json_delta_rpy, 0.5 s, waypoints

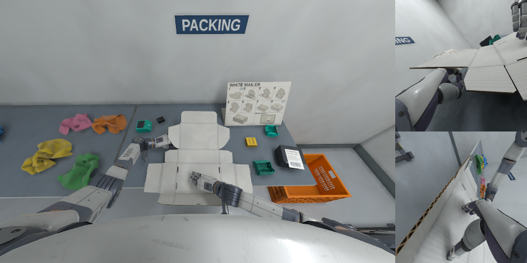R 346 -34 819, 59 1 -80, 5 100 4, 96, tips 14 -16 121, 20 108 123, 4 107 125, -12 106 122, -28 104 102. L 563 140 819, 19 -56 -81, -25 77 -59, 0, tips 33 -78 95, 28 -110 121, 5 -40 64, -10 -38 59, -22 -37 54. Base. Head 0 53. Camera 122 -1 1557, 60 0 -80, 0 -100 0

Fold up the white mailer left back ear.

{"right": {"position": {"x": 2.9, "y": -1.7, "z": -10.1}, "rotation": {"roll": -0.3, "pitch": 0.4, "yaw": 0.7}, "grip": 0.96, "thumb": {"thumb_x": 5.9, "thumb_y": 14.2, "thumb_z": 4.2}, "index": {"index_x": 6.0, "index_y": -1.0, "index_z": 0.9}, "middle": {"middle_x": -0.1, "middle_y": 0.1, "middle_z": -0.1}, "ring": {"ring_x": 0.0, "ring_y": 0.2, "ring_z": 0.0}, "little": {"little_x": 0.1, "little_y": 0.0, "little_z": 0.0}}, "left": {"position": {"x": -58.9, "y": -7.9, "z": 72.7}, "rotation": {"roll": 1.6, "pitch": 0.8, "yaw": -19.5}, "thumb": {"thumb_x": 0.0, "thumb_y": 0.0, "thumb_z": 0.4}, "index": {"index_x": 0.0, "index_y": 0.4, "index_z": -0.8}, "middle": {"middle_x": 0.0, "middle_y": 0.0, "middle_z": -0.1}, "ring": {"ring_x": 0.0, "ring_y": 0.7, "ring_z": 0.0}, "little": {"little_x": 0.1, "little_y": 0.0, "little_z": -0.1}}, "base": {"forward": 0.0, "left": 0.1, "turn_left": 0.0}, "head": {"pan": -0.2, "tilt": 0.0}}
